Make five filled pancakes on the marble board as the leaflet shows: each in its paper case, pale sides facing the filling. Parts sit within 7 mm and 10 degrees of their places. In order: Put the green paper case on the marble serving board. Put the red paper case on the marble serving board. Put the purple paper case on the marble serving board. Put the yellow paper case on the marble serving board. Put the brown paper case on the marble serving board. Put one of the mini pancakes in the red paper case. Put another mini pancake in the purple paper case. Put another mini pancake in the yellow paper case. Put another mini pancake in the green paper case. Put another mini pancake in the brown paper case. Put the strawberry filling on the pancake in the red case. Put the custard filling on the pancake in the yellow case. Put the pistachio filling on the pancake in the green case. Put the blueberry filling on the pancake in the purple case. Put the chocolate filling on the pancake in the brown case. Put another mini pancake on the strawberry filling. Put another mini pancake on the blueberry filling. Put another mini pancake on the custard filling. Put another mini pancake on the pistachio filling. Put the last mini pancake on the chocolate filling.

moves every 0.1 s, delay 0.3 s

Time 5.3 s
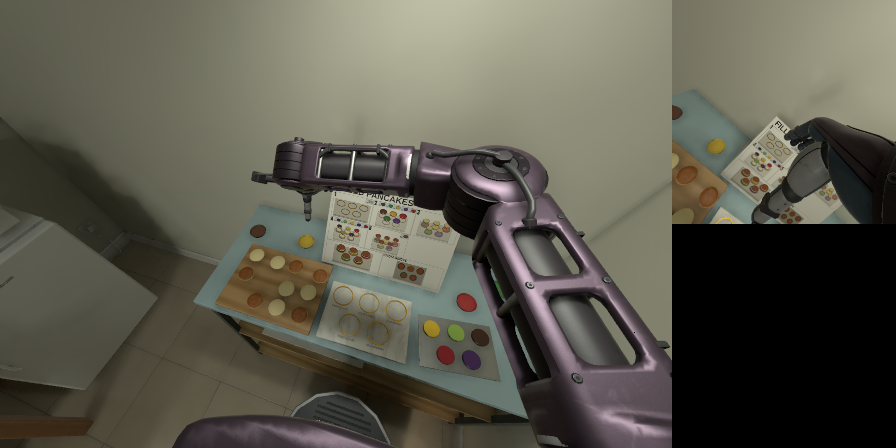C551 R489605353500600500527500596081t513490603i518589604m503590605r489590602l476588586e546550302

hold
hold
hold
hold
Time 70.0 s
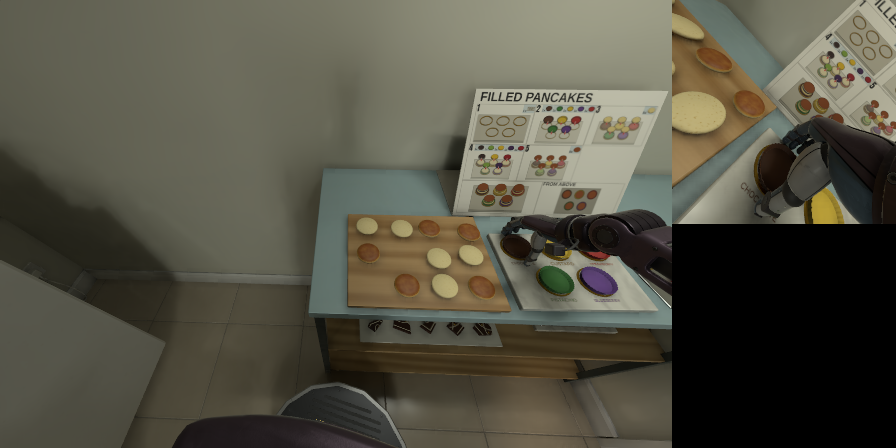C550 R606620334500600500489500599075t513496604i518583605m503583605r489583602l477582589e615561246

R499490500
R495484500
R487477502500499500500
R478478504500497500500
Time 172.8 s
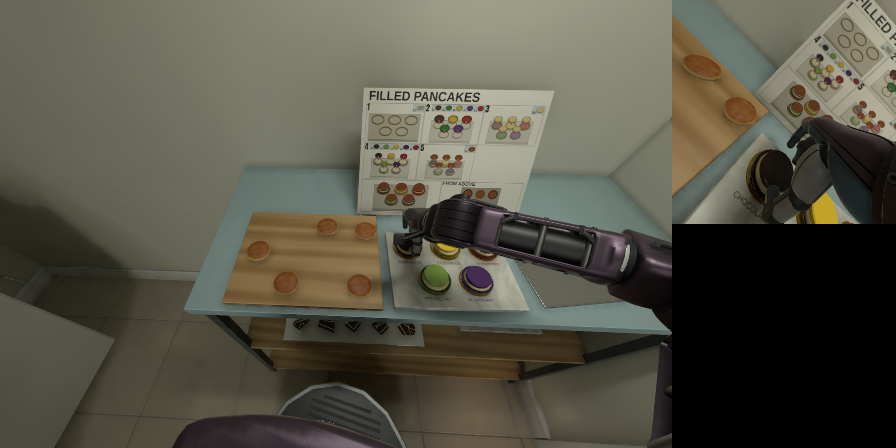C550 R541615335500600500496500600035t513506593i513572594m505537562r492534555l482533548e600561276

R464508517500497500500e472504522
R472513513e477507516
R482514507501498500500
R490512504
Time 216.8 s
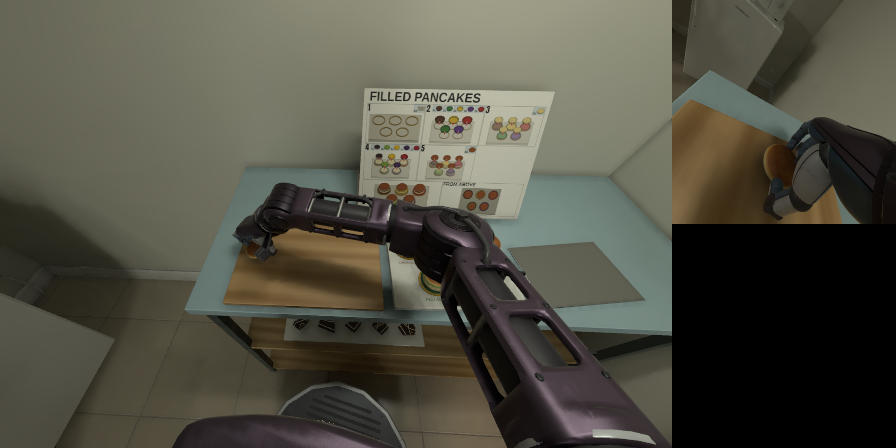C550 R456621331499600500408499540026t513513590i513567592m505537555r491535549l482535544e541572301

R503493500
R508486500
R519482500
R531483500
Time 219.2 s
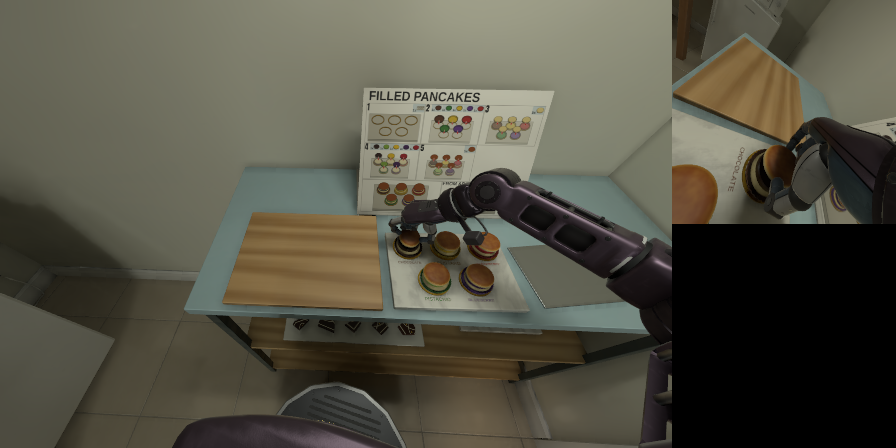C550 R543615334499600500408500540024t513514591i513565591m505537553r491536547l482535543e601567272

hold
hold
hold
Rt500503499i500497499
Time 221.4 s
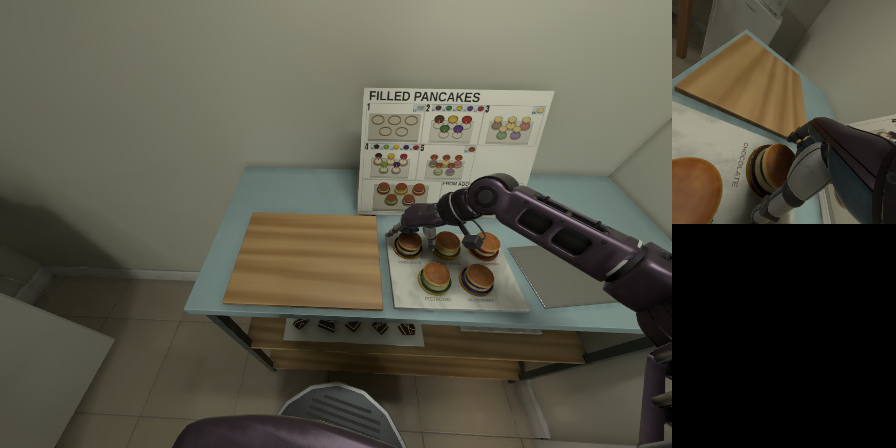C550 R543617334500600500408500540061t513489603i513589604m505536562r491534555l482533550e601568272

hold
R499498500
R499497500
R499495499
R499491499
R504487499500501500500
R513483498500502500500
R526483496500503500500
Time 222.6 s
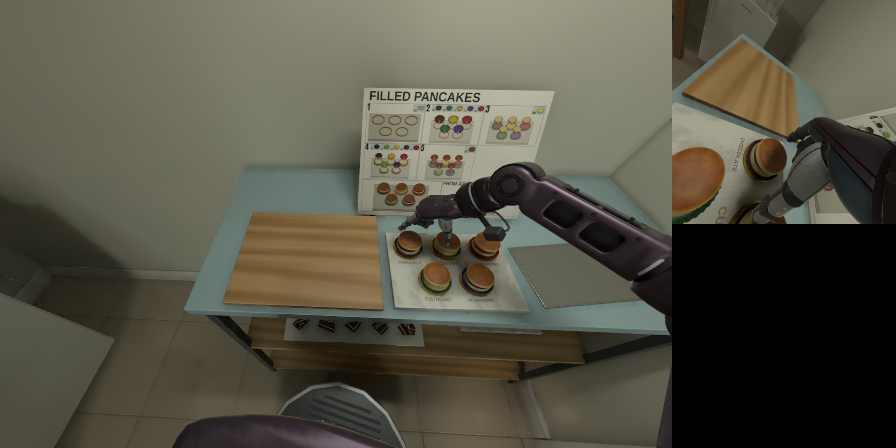C550 R551609333500600500410500543061t513489603i513589604m505536562r491534555l482533550e604565269

R551491494500507499500
R551491494500506499500
R551490493500506500500
R551490493500506500500
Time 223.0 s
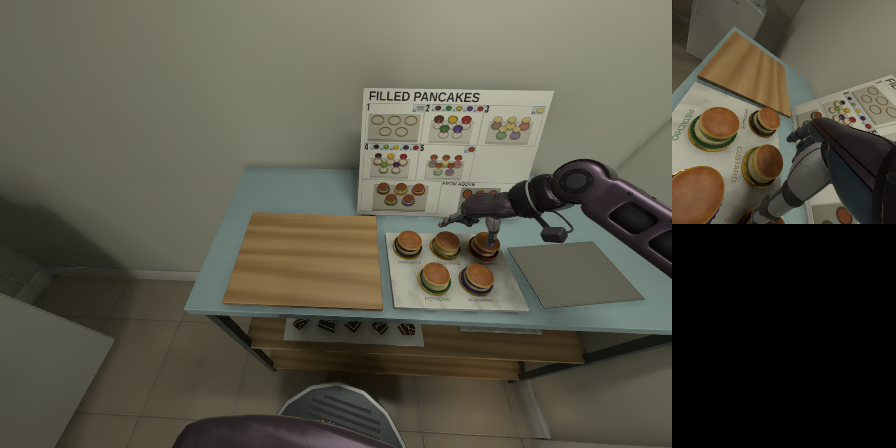C550 R572605331499600500415499552061t513489603i513589604m505536562r491534555l482533550e611562259

R550490493500507499500
R546491494500506499500
R538492495500505499500
R528493497500504500500
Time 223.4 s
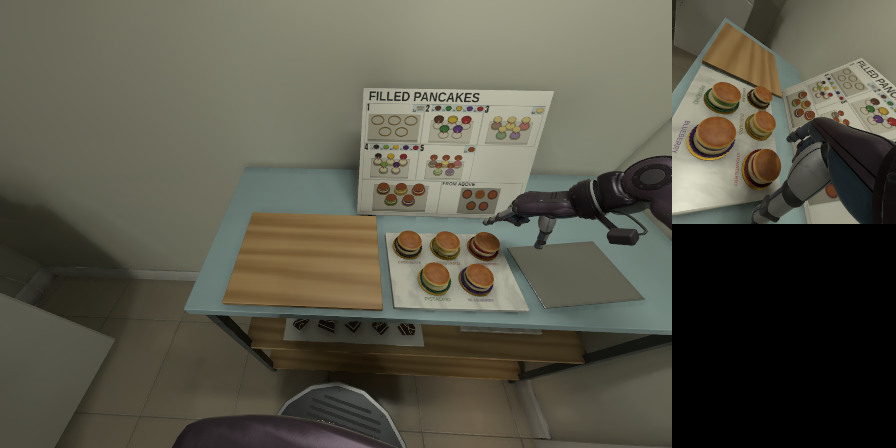C550 R594602329499600500419499559061t513489603i513589604m505536562r491534555l482533550e614560252

R519495498e500495499
R511497498499501499500
R506498499499501499500
hold
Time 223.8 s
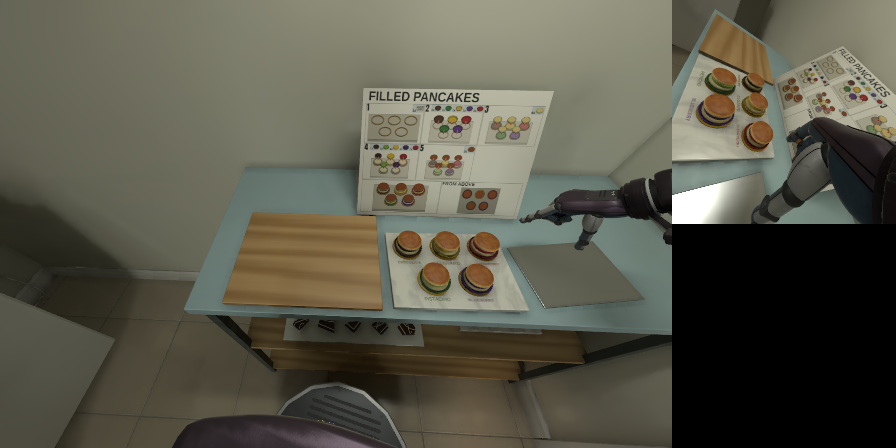C550 R609599327499600501424499565061t513489603i513589604m505536562r491534555l482533550e615559249

hold
R499500499
hold
hold
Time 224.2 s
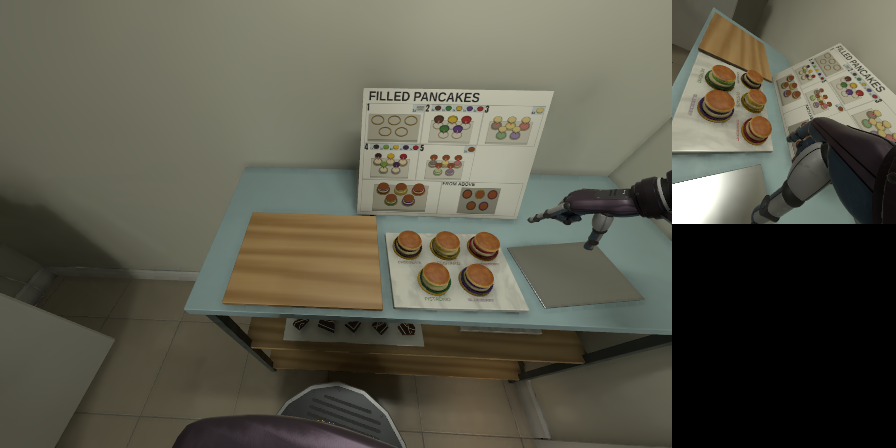C550 R611598327499600500424500565061t513489603i513589604m505536562r491534555l482533550e615558250

hold
hold
R499499500
hold
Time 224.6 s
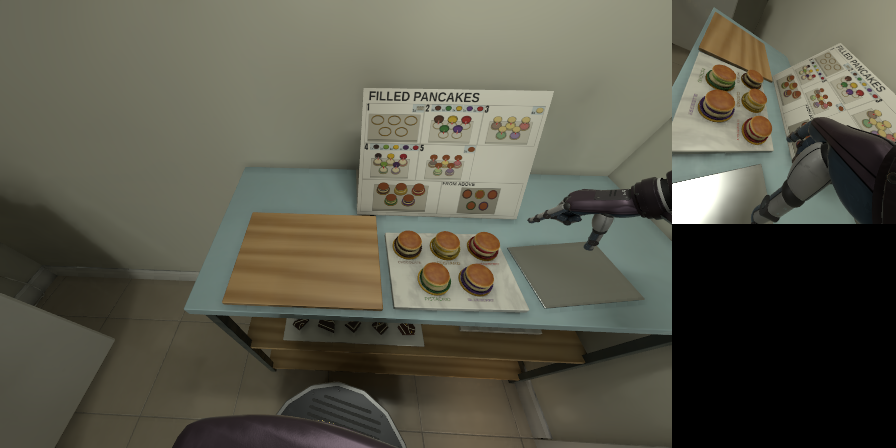C550 R611598327499600500424500565061t513489603i513589604m505536562r491534555l482533550e615558250

hold
hold
hold
hold
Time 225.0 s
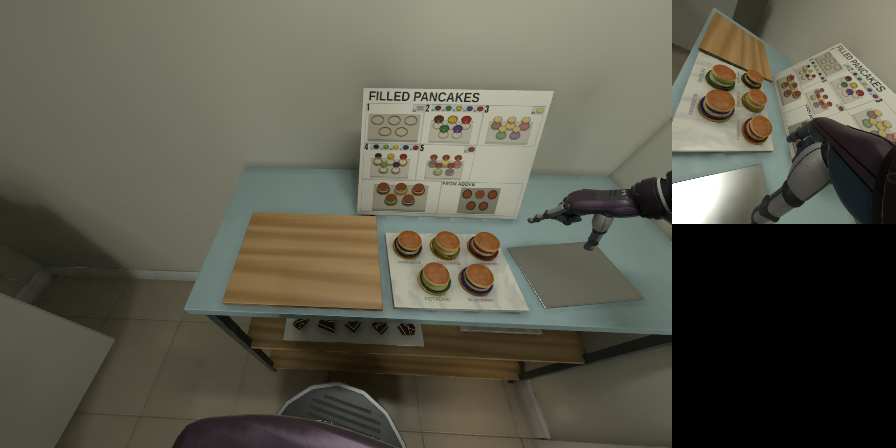C550 R611598327499600500424500565061t513489603i513589604m505536562r491534555l482533550e615558250

done
